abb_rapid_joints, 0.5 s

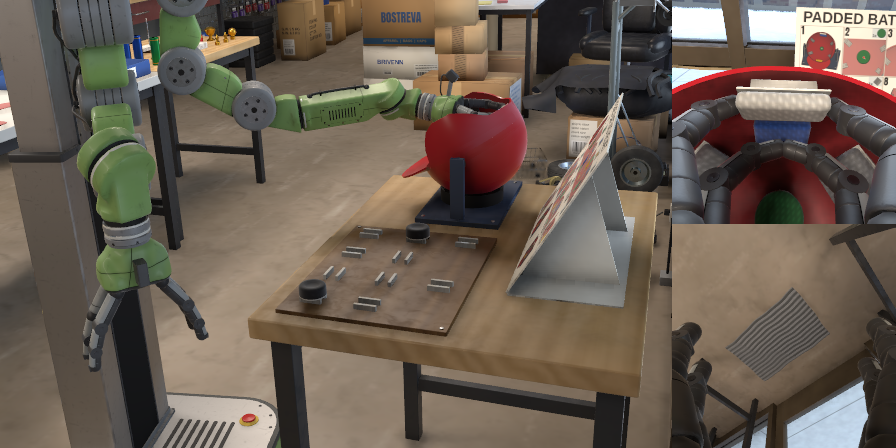R joints 63 -19 71 61 120 148 18, 260 -549 95, 0 0 -100, 78 63 0, 126, tips 18 -74 147, 18 74 147, -18 74 147, -18 -74 147. L joints 18 -7 52 50 74 -38 35, 733 283 182, 97 -19 -17, -19 -98 1, 63, tips 18 38 146, 18 -40 146, -18 -5 139, -18 5 139. Torso joints 680. Base. Camera 729 -1447 629, -20 91 -36, 98 19 -6
T_ROB_R: MoveAbsJ [63.1,-19.1,70.7,61.0,120.1,147.8,18.0], vmax, fine, tool0;
T_ROB_R: g_MoveTo 126.1;
T_ROB_R: Set_thumb [18.4,-73.8,146.7];
T_ROB_R: Set_index [18.4,73.7,146.7];
T_ROB_R: Set_middle [-18.4,73.7,146.7];
T_ROB_R: Set_ring [-18.4,-73.7,146.7];
T_ROB_L: MoveAbsJ [18.1,-7.2,52.0,49.7,73.6,-37.6,34.9], vmax, fine, tool0;
T_ROB_L: g_MoveTo 62.8;
T_ROB_L: Set_thumb [18.3,38.4,146.1];
T_ROB_L: Set_index [18.4,-40.4,146.1];
T_ROB_L: Set_middle [-18.4,-5.4,139.3];
T_ROB_L: Set_ring [-18.4,5.1,139.1];
Set_torso [680.2];
Set_base [0.0,0.0,0.0];

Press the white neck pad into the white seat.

T_ROB_R: MoveAbsJ [62.9,-18.7,70.4,60.8,120.1,147.7,18.3], vmax, fine, tool0;
T_ROB_R: Set_middle [-18.4,73.6,146.7];
T_ROB_R: Set_ring [-18.4,-73.6,146.7];
T_ROB_L: MoveAbsJ [17.2,-4.7,51.8,47.6,72.0,-36.8,35.7], vmax, fine, tool0;
T_ROB_L: g_MoveTo 47.9;
T_ROB_L: Set_thumb [18.4,1.1,134.1];
T_ROB_L: Set_index [18.4,12.6,125.2];
T_ROB_L: Set_middle [-18.4,9.5,130.7];
T_ROB_L: Set_ring [-18.4,-10.4,130.5];
Set_base [-0.1,0.0,0.0];
